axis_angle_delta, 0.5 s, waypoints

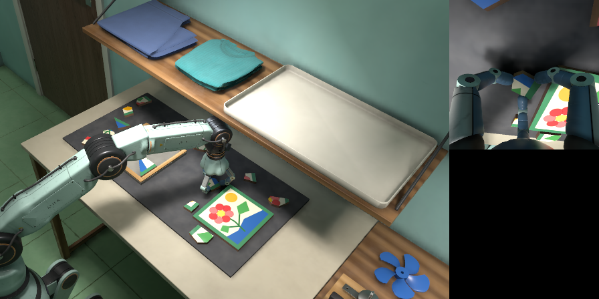R 618 -236 15, 0 1 -100, -29 -96 -1, 40, tips 0 -27 132, 26 12 132, -25 12 132. Base. Camera -189 -897 1178, 57 44 -69, 66 -74 7

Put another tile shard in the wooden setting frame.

position: -0.2 0.6 1.8; rotation: -0.01 -0.03 1.00 3.5; gripper: 2.5; thumb: 0.0 0.3 -0.2; index: -1.2 -0.4 -0.6; middle: 1.2 -0.3 -0.6
base: 0.0 0.0 0.0
